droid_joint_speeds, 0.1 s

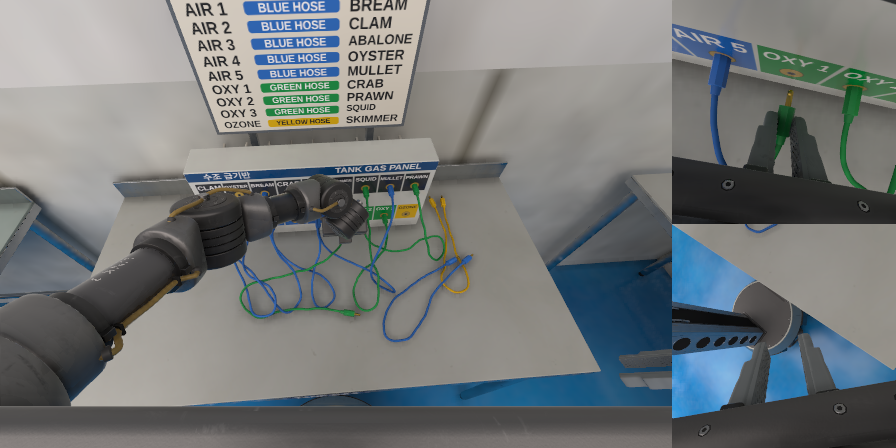R joints 29 107 -78 119 -29 24 55, 220 -491 234, 10 53 -84, 75 -60 -29, 30. L joints 59 -5 -89 51 -51 -46 133, 612 -19 71, 45 3 -89, 7 -100 1, 15. Torso joints 923. Base. Head 0 54. Camera 123 0 789, 58 0 -81, 0 -100 0

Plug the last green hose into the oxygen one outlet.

[0.00, 0.00, 0.00, -0.01, 0.00, 0.01, 0.00, 0.73, 0.02, -0.05, 0.00, -0.19, 0.08, 0.10, -0.13, 1.00, 0.000, 0.000, 0.000, 0.00, 0.00, 0.00]
